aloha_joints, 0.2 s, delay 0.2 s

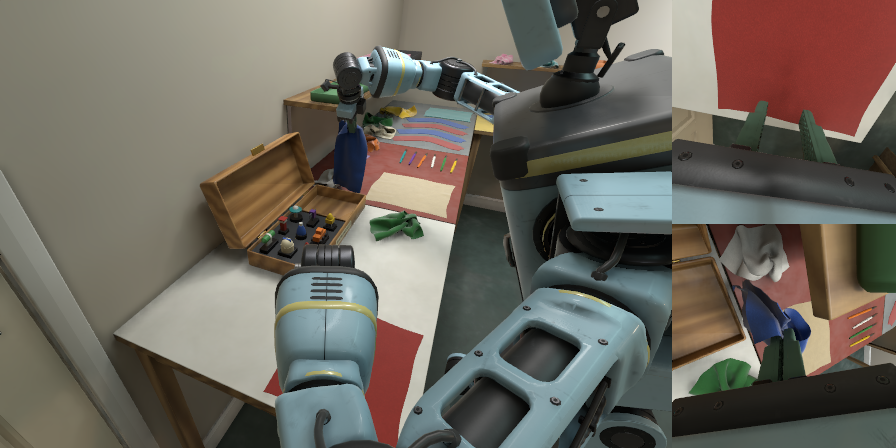R joints 129 47 -98 84 74 -107 31, 576 -415 1053, 5 -48 -88, 0 -88 48, 2. L joints 102 65 -93 132 76 -83 -22, 364 272 862, 0 0 -100, -100 0 0, 38. Torso joints 423. Base. Camera 228 594 1374, 31 -78 -55, -92 -38 3
[1.779, 1.138, -1.627, 2.298, 1.321, -1.442, -0.388, 0.34, 2.250, 0.816, -1.711, 1.464, 1.283, -1.872, 0.549, 0.02, 0.423, 0.000, 0.000, 0.000]

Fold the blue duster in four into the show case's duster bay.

[1.779, 1.138, -1.628, 2.299, 1.321, -1.441, -0.388, 0.34, 2.237, 0.742, -1.745, 1.409, 1.218, -1.886, 0.555, 0.00, 0.423, 0.000, 0.000, 0.000]
